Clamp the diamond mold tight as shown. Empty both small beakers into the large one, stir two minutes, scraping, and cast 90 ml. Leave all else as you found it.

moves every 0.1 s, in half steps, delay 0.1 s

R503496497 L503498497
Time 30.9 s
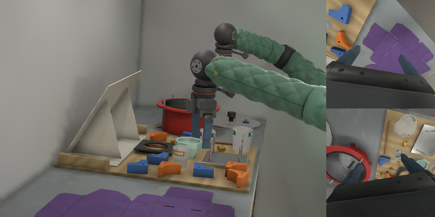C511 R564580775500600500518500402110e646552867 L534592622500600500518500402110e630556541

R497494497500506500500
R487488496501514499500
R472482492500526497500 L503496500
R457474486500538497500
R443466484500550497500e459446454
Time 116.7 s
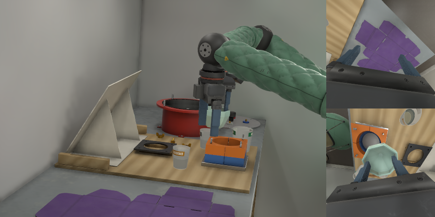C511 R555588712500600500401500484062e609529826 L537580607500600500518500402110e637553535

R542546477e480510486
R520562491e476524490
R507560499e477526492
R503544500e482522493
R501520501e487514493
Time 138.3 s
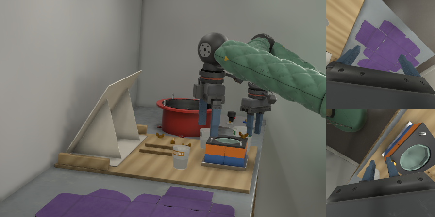C511 R589608716500600500423500436032e615540840 L537580607500600500518500402110e637553536

R470498493500474500500e479512485
R462498505500474500500e484516493
R461498517500474500500
R463496529499472501500
R475496537499474501500
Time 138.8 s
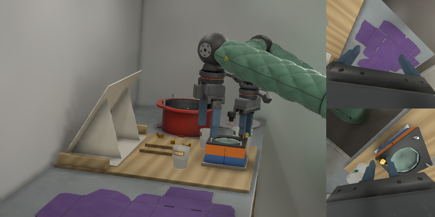C511 R580608717501600500440501420032e612541838 L537580607500600500518500402110e637553536

R489498540500474500500
R505498532501474501500
R517498525501474501500e510512515
R530498512500474500500e507506510
R537496502500472500500
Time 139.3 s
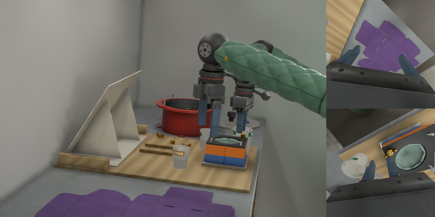C511 R579608725500600500461500408032e616547845 L537580607500600500518500402110e637553535

R537498488500474500500
R534498480501474499500
R520498472501474499500
R505498469500474500500
R490498470500472500500
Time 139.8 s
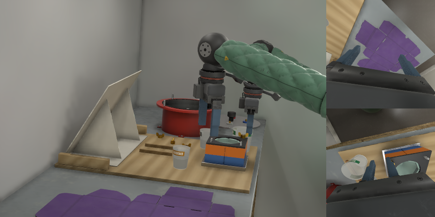C511 R586608721500600500483500401032e616547844 L537580607500600500518500402110e637553536

R476496473500472500500e470496471
R463496483500474500500e474498475
R457496492499474501500e480506483
R455498503499474501500
R462498513500474500500
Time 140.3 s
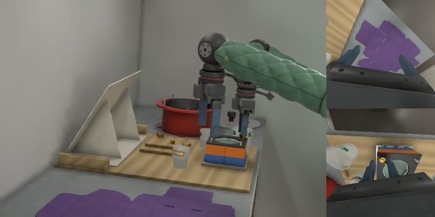C511 R578608717500600500507500400032e611546839 L537580607500600500518500402110e637553535

R475498523500474500500
R489498528500474503500
R505498530500474503500
R520496528501474501500
R531496520500474500500e511508514
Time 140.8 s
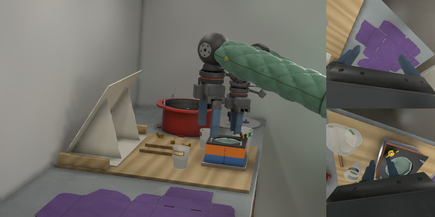C511 R574608723500600500531500405032e612551843 L537580607500600500519500402110e637553535

R537498511500474500500
R535498498500472500500
R531496486500472500500
R517496472500474500500
R504498465501474499500
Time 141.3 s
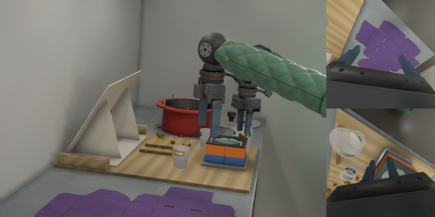C511 R581608724500600500552500415032e614552846 L537580607500600500518500402110e637553535

R491498460501474499500e463490458
R480498461500474500500e464492459
R467498468499474501500e467498465
R467498479499476501500
R497496494500484500500
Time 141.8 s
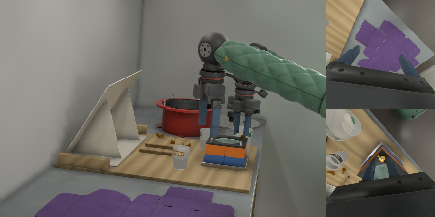C511 R576608715500600500570500429032e608550838 L537580607500600500518500402110e637553536

R531498505500494500500
R535504507
R517510503500500500468
R504508499500500500500
R500504497
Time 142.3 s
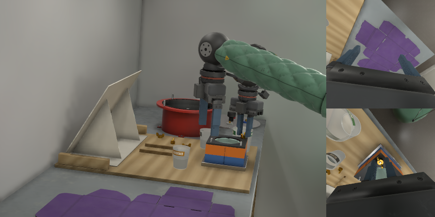C511 R580610716500600500574500433017e608551838 L537579607500600500519500402110e637552535

R503502497
hold
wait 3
R503502497500542500500e496494493
R503502497500586500500e500482492
R503502497500608500500
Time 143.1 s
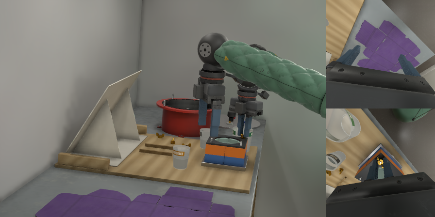C511 R580610716500600500567500426016e608551838 L537580607500600500518500402110e637553535

R503502497499610501500e501480490
R503502497499610501500
R504502496500610500500e500478489
R504502496499610499500
R504502496499610499500e503476489
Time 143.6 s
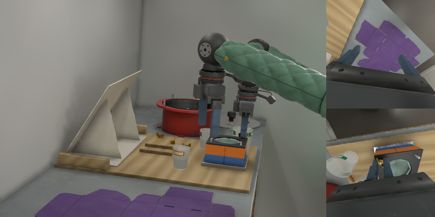C511 R580610716499600500477500403015e610544837 L537580607500600500518500402110e637553535

R504500496500612500500
R504500496500612500500e503472486
R504500496500612500500
R504500496499612501500e503474486
R503500497499614501500
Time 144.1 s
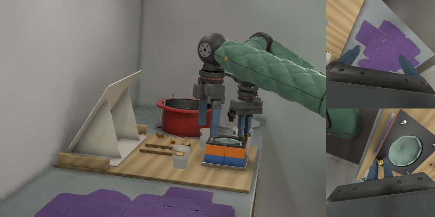C511 R580610716500600501407500462015e612537836 L537580607500600500518500402110e637553536

R503500497499614499500e504470484
R503500497499612499500
R503500497500612500500e504466479
R503500497500586500500
R501500496500560500500
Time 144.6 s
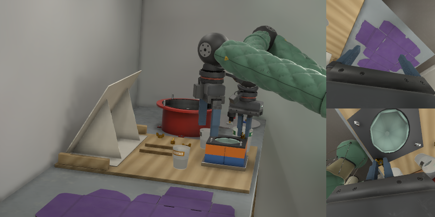C511 R580610716500600500416500554016e616530834 L537580607500600500518500402110e637553535

R501498499500490500500e490506493
hold
R501498499500484500500
hold
hold
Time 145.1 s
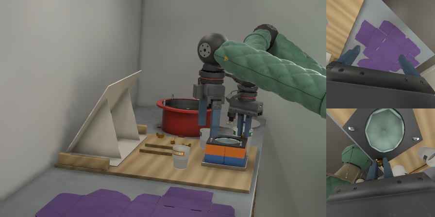C511 R580610715500600501420500560015e616529833 L537580607500600500518500402110e637553536

R503498500500500500513
hold
hold
hold
R503492500
R501476501
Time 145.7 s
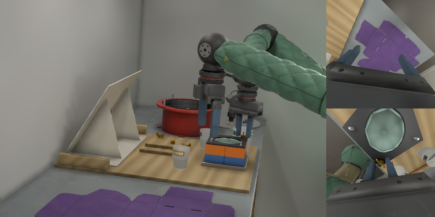C511 R580610715500600501420500560028e616529833 L537580607500600500518500402110e637553535

R494460506500496500500
R475452523500482500500
R452456540499466501503
R433478557499456501500e502534527
R423502567500450500500e497542525
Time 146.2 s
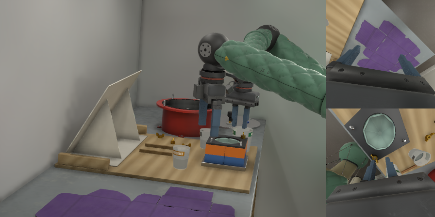C511 R575601720500600500413500550028e619531837 L537580607500600500518500402110e637553535

R421516569501448501500e493548524
R419520569500446500500e490552521
R420520567500446500500e489544517
R423520567501446501500e489540511
R424520566500448503500e489538509
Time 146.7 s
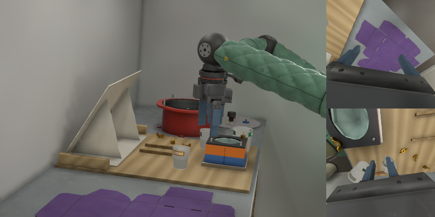C511 R553605737501600499400501506031e620542845 L537580607500600500518500402110e637553535

R421522566501448501500e484536504
R419520569501446501500e483530500
R420522567500446500500e482526496
R421520566500448500500
R423520564501448501500
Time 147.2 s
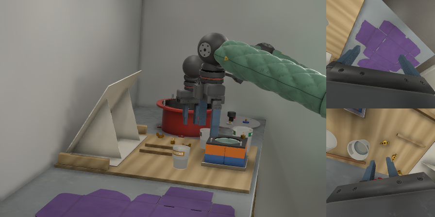C511 R533611755501600499409500459031e619551849 L537580607500600500518500402110e637553535

R424518563500448503500
R427522563500450503500
R435522554500456500500e472516480
R448520542500464500500e472510478
R463520529501474501500
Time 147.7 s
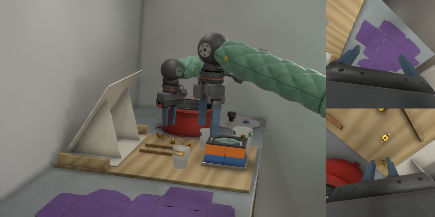C511 R513618772501600499434500425031e615557848 L537580608500600500518500402110e637553535

R480520517501484501500
R493512507
hold
hold
hold
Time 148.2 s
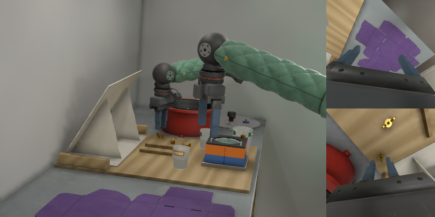C511 R507623777501600500445500416031e613559847 L537580607500600500518500402110e637553535

hold
hold
R503494497
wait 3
R503502500500494503500
R503510500500490503500
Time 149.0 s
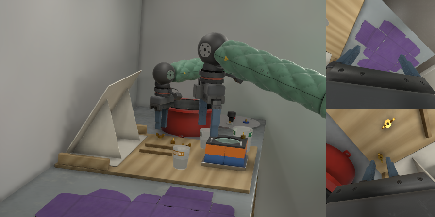C511 R508622776501600500445500417031e613559847 L537580607500600500518500402110e637553535

R503522500499490501500
R503530497500492500500
R503530497
R503524497500498500469
R501512499
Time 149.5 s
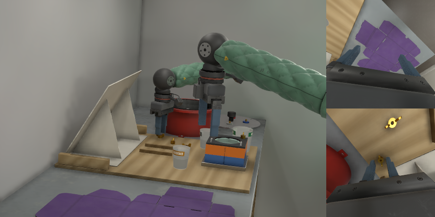C511 R508629776500600500451500413031e613561848 L537580607500600500518500402110e637553535

hold
hold
hold
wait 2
R506478494e489488486
R510460484
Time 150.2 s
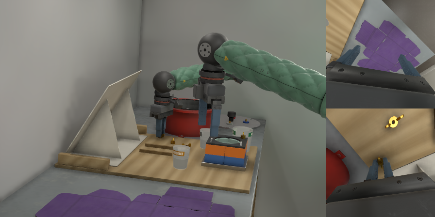C511 R508631776500600499451499413016e613562848 L537580607500600500518500402110e637553535

R525448455
R540454427
R550460409e477476469
R554464402e476472465
R556468400e473472462
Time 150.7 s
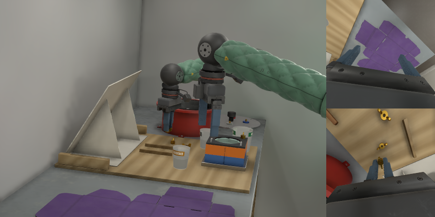C511 R516620761499600499451499413016e612557845 L537580607500600500519500402110e637553535

R554468402e470476459
R556468400e468474455
R556470400e467474451
R556468398e466472447
R554468402500500500500e466472444
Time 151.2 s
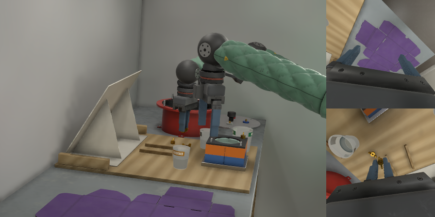C511 R529613735500600500451499413016e607549837 L537580607501600500518500402110e637553535

R556468400e465470441
R556468400e464470437
R554468402e465470432
R554470402e465470430
R550472409e468474432
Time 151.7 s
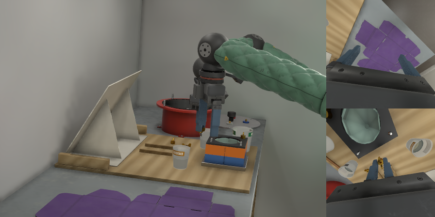C511 R543606710499600500451500413016e601540824 L537580607500600500518500402110e637552535

R542476423e473478439
R528492454
R515504479
R504512496
R503512500
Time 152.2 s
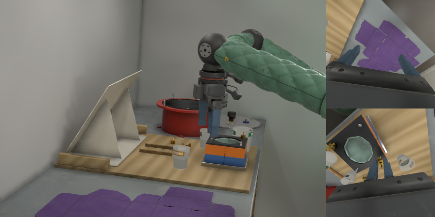C511 R550604696500600500451500413016e597534814 L537580607500600500518500402110e637552535

hold
hold
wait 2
R501498501
R500500503
hold
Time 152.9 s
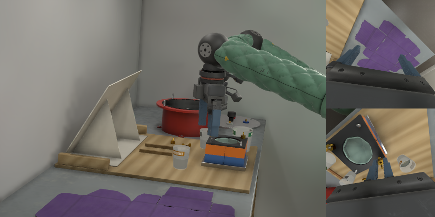C511 R550605696500600500451499413016e597535814 L537580607500600500518500402110e637552535

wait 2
R503498503
R501500504501500499500
R501504504
R501506501
R501508501
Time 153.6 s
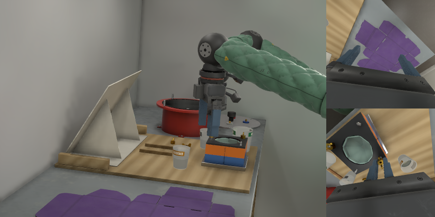C511 R550606697500600500451500413016e597536814 L537580607500600500518500402110e637552535

R503506500
R501510501
R501514501
R501490501
hold
